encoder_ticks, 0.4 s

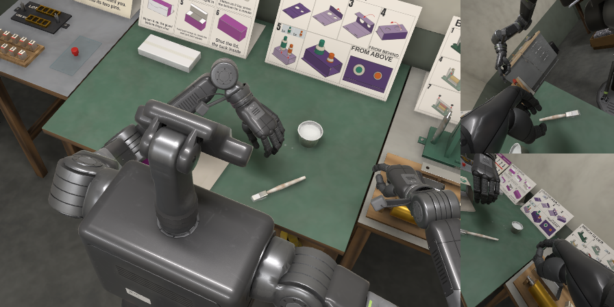R joints -13 77 14 126 76 -49 10, 399 -316 981, 15 14 -98, 89 42 19, 0, tips 32 78 95, 29 110 122, 5 40 64, -10 38 59, -22 37 54. L joints 47 16 -34 94 83 -94 -58, 421 5 949, 3 -20 -98, 35 92 -18, 26, tips 15 -26 124, 21 -67 126, 4 -68 125, -12 -68 122, -27 -70 109. Torso joints 310. Base. Camera -317 -232 1976, 54 24 -81, 42 -91 1
1902,2928,2208,3486,2912,1495,2157,0,32,78,95,29,110,122,5,40,64,-10,38,59,-22,37,54,2582,2228,1656,3114,2989,978,1391,26,15,-26,124,21,-67,126,4,-68,125,-12,-68,122,-27,-70,109,310,0,0,2048

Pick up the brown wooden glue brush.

1902,2928,2205,3486,2911,1497,2157,0,33,78,95,29,110,121,5,40,64,-10,38,59,-22,37,54,2710,2173,1480,2957,3042,946,1266,26,15,-27,125,21,-67,126,4,-68,125,-12,-68,122,-27,-69,109,311,0,0,2048
